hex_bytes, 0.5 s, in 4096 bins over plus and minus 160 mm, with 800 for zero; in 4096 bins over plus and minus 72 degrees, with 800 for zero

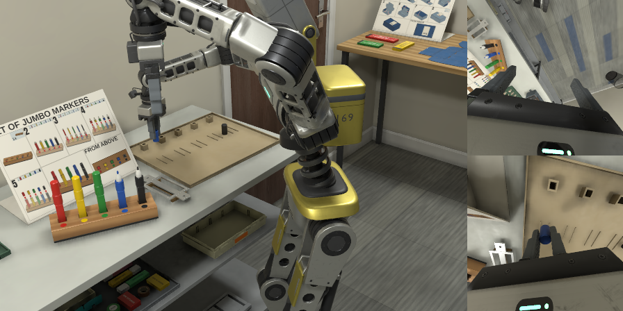R -308 840 1755, 0 100 0, 38 0 92, 21. L -173 418 1051, 0 100 0, 14 0 -99, 110. Base. Camera 935, -2 47 88, 100 4 0

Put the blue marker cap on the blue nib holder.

6B82D05CF7FC80480DFFF800800800800800800000800800800
